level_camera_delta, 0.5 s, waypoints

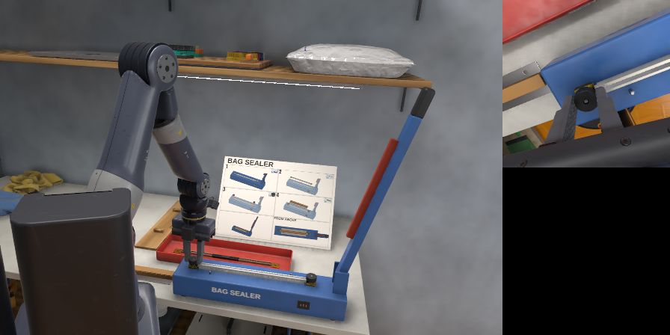R -135 585 927, -1 100 -1, 96 0 -29, 26. Base. Camera 685, 1 32 95, 100 -5 0

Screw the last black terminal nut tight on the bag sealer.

R500500500500499500515 B500500500
